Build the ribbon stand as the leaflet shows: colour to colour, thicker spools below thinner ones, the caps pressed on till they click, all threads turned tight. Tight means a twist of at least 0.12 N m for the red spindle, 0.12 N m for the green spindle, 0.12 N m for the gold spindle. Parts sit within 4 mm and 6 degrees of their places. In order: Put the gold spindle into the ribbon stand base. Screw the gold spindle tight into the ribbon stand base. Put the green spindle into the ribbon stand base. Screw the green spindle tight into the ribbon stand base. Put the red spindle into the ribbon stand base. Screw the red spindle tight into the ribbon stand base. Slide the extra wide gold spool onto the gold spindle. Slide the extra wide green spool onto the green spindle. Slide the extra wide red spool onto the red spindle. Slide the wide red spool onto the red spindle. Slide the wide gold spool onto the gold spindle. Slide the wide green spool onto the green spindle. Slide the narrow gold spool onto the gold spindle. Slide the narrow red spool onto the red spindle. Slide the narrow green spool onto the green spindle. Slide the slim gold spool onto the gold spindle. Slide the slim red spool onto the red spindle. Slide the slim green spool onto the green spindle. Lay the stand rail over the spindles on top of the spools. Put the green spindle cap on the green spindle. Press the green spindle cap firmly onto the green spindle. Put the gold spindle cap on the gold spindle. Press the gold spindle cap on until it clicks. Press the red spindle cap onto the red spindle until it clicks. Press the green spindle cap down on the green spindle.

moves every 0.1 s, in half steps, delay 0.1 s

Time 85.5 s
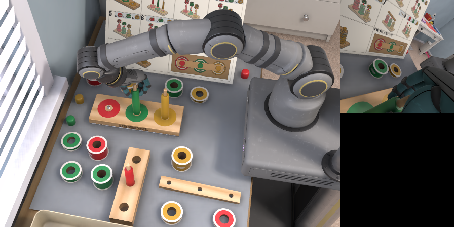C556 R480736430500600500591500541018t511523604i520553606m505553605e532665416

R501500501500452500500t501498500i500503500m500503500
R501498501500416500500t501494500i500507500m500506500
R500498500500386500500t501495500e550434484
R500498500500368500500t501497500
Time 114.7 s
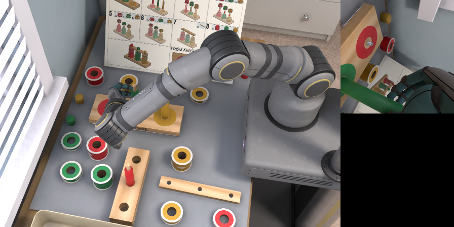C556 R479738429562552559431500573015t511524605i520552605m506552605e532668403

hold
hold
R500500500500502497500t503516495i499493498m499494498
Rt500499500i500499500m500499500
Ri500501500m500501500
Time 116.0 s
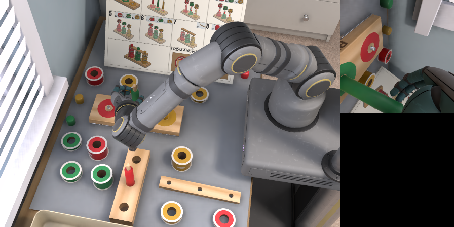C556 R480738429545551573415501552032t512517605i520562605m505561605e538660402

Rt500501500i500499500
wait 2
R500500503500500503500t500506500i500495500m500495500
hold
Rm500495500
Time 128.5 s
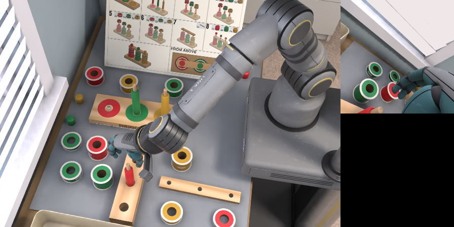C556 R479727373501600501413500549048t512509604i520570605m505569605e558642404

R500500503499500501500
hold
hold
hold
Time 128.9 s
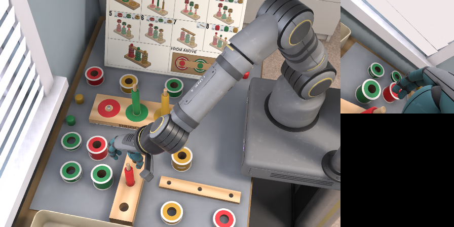C556 R479728372500600500413500549048t512509604i520570605m505569605e558642404

R499522501t500503500i500497500m501498500
R499544501500498500500t500509500i500492500m501492500
R500562503t500512500i500488500m500488500
R500564503t500511500i500489500m500488500
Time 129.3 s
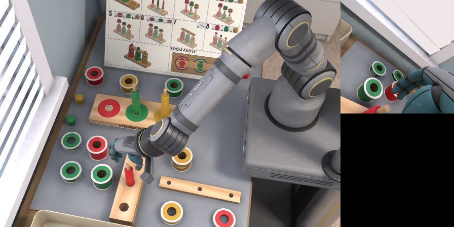C556 R479733372500600500412500548035t512516605i520563605m506563605e556643402

R500556503t500511500i500489500m500488500
R499542501t500501500i500500501m500499500
R500528503t501505498i500498499m500498499
R500516503t500499500i500497500m500497500
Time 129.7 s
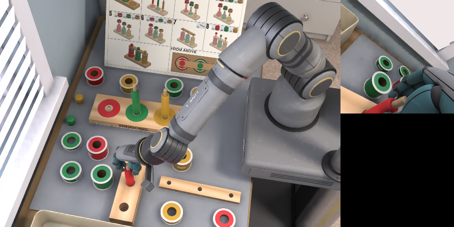C556 R479741373500600500412500548021t512523604i520556605m505555605e553646400

R500508503t501503500i500497500m500498500
Rt501507498i500496499m500496499
Rt501514496i499495498m500496498
Rt501513496
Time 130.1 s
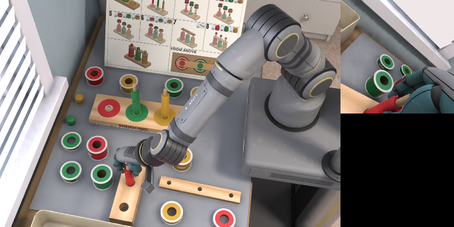C556 R479742373500600500412500548016t513525604i520554605m506553605e552646400

Ri499494499m499495498
hold
hold
R500496500i499494498
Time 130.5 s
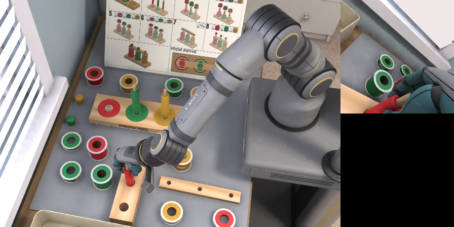C556 R479742373500600500412500548015t513526604i520554605m505553605e552646400

R501482501
R500462503
R498440507
R495426515
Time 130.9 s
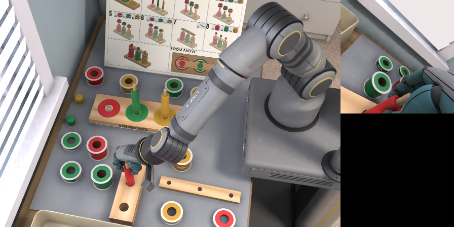C556 R479738373500600500412500548015t513526604i520553605m505553605e554645401

R485428546
R475440582
R464458617
R459472638500498500500
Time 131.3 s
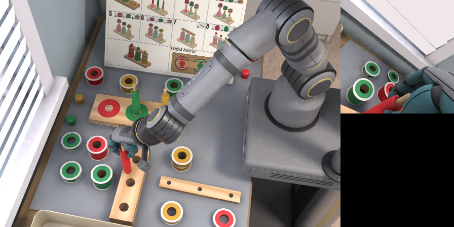C556 R475727383500600500412500548015t513526604i520553605m505553605e559641407

R454484648
R454492654
R453498652
R454504651e478510550
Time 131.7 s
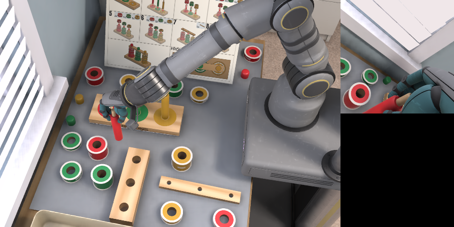C556 R469725405500600500412500547015t513526604i520553605m505553605e559640413

R457514643
R462522630500498500500
R472532599
R480536567
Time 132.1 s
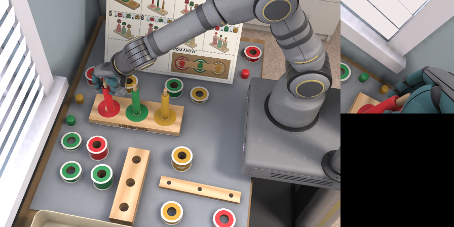C556 R461729429500600500411501546015t513526604i520553605m505553605e553643422

R489528535
hold
hold
hold
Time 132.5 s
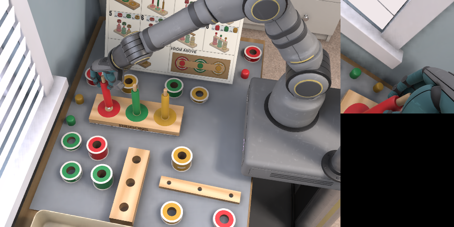C556 R459732434500600500411500546015t513526604i520553605m505553605e551644424

hold
R501504501501500504500
R503508503501500507500
R503512500
R501514501
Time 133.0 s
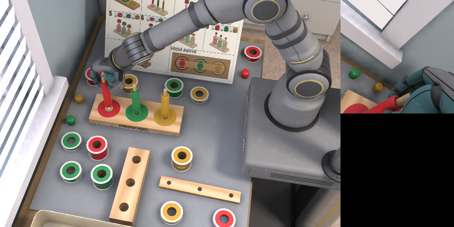C556 R460733434498600500411498546015t513526604i520553605m505553605e551644422

R500516500
R500516500
R500514500t500511497i499494498m501495498
R501512501
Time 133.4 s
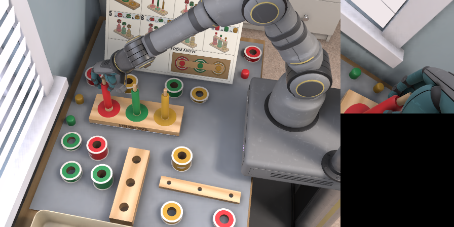C556 R459735434497600500411497546015t513526604i520553605m505552604e550645422

hold
hold
R501500501
R499484501
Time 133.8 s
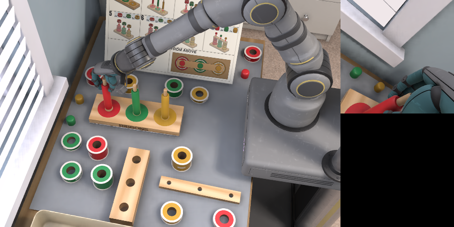C556 R460736434497600500411497546015t512525604i520553605m506553604e550645422

R500482503
hold
R501488501
hold
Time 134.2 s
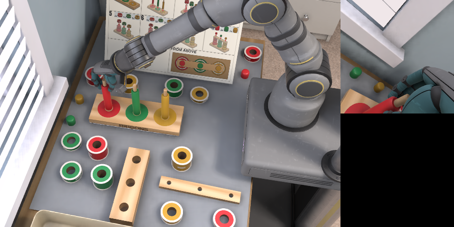C556 R459734434497600500411497546015t512525604i520553605m506553605e551644422

hold
hold
hold
R499502501501500501500
R499506501
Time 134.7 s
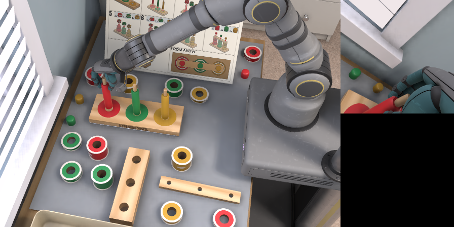C556 R460734434497600500411497546015t512525604i520553605m506553605e551644422

R499510501
R500514500
R500516500
Rt502512497m499496499
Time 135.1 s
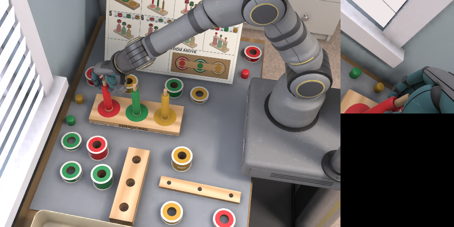C556 R459735434496600501411496546015t512525604i520553605m506552604e550645421

R500510503
hold
hold
R500508503500530500500
R499508501500560500500
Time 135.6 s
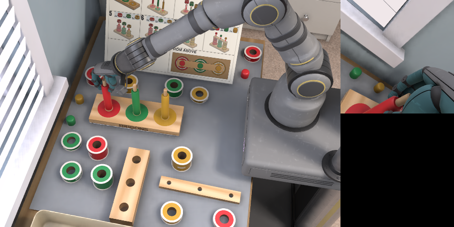C556 R460735434496600501411496546015t512525604i520553605m505552605e550645420

R499508501501594499500
R499508501501614499500
R499508501501626499500
R499508501500630500500
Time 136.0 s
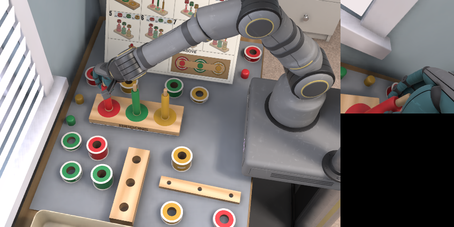C556 R459736434497600502438496579015t512525604i520553604m505552605e546648414

R499508501500632500500e421598483
R499508501501630499500t504513496i499496499
R499508501501618499500
R499508501501602499500
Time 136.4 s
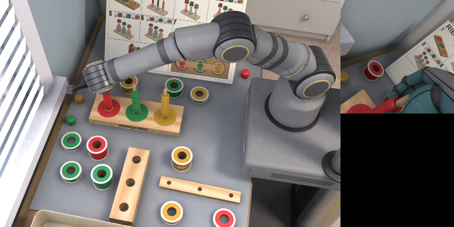C556 R459736434499600504517496599015t510525604i520552604m505552605e531668410

R501508501500568500500
hold
hold
R500508503499504499500
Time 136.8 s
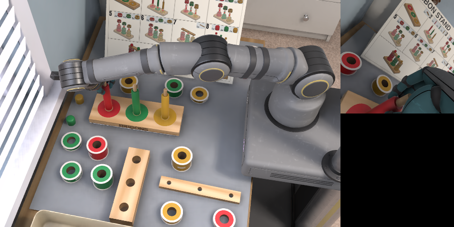C556 R459736433501600504551496586015t511526604i520553605m505553605e526679412

hold
hold
hold
hold
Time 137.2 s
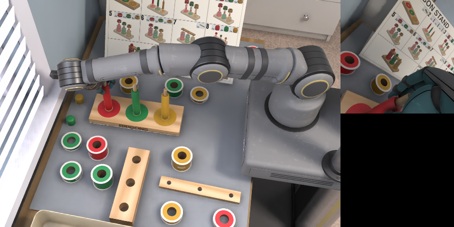C556 R459736433501600504552496585015t512526604i520553605m505553605e525681412

R501508504496500501500t502506498i500497499m500497499
R501510504491500502500t500501500i500499500m500499500
Rt500499500i500501500m500501500
R500506503494496500500t500499500i500502500m500502500
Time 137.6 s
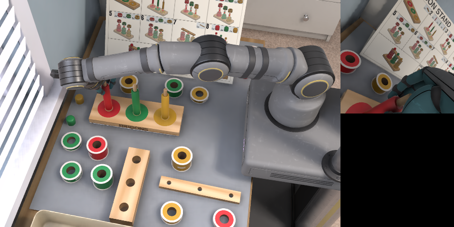C556 R459737434500600501552499585017t511524604i520553605m505553605e526679413

R500502503497474500500t500499500i500503500m500503500
R500500503499444499500t500498500i500504500m500503500
R500498503500414500500t501495500i500504500m500506500
R501498501500394500500t501494500i500504500
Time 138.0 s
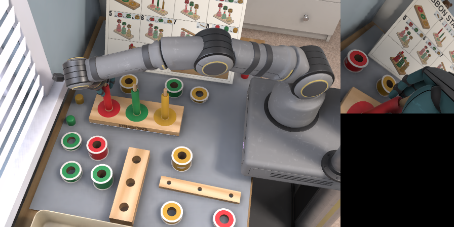C556 R459737434501600500536500593022t511522604i520557605m505556605e527674412

R503498500499384501500
R503498500499380501500t501499500
R503500500497378500500
R503500500500378500500e561434542
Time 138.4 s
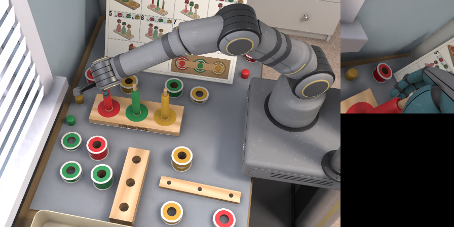C556 R459737434501600500463500593030t513518604i520560605m505560605e541653412

R503500500499378501500
R501500499499380501500
R501500499497390500500
R500500500499406501500
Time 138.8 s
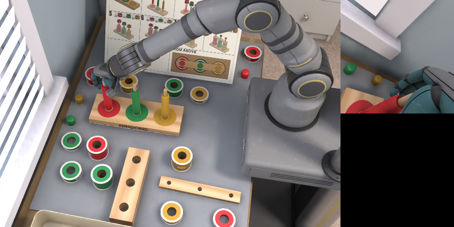C556 R460737433501600500412501548030t513518604i520560605m505560605e548646422

R498496504499438501500
R498496504499468501500
R497498503
hold
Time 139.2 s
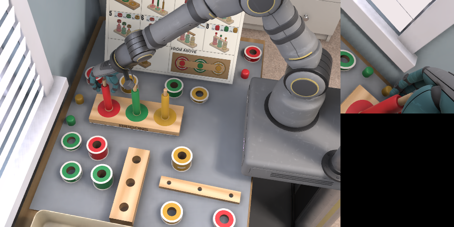C556 R459737434501600500403501522030t513518604i520560605m505560605e550646430

hold
hold
R500496500499500501500t500505500i500496500m500495500
R500494500t500510500i500491500m500491500
Rt500503500i500499500m500499500
